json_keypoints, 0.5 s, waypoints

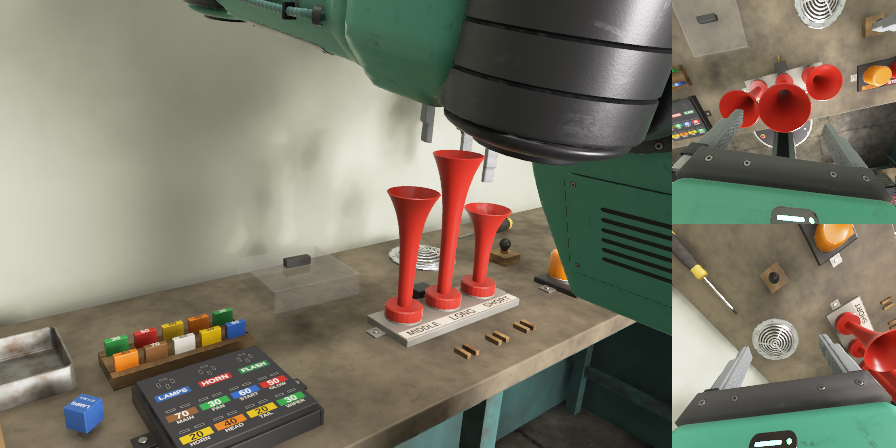R 606 -320 201, 1 0 -100, -92 39 -1, 93. L 462 -117 301, 2 0 -100, -37 -93 0, 110. Base. Camera -103 508 412, 78 -55 -30, -56 -83 4
{"right": {"points": [605.3, -320.0, 321.1, 658.4, -341.9, 201.5, 553.9, -298.2, 200.7]}, "left": {"points": [460.1, -117.2, 421.4, 438.1, -177.6, 301.2, 486.3, -57.4, 301.7]}, "base": [0.0, 0.0, 0.000]}

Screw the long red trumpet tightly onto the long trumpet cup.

{"right": {"points": [605.3, -320.0, 321.2, 658.4, -341.9, 201.6, 553.8, -298.3, 200.8]}, "left": {"points": [385.7, -98.5, 453.7, 362.6, -158.1, 333.2, 410.9, -37.9, 334.2]}}
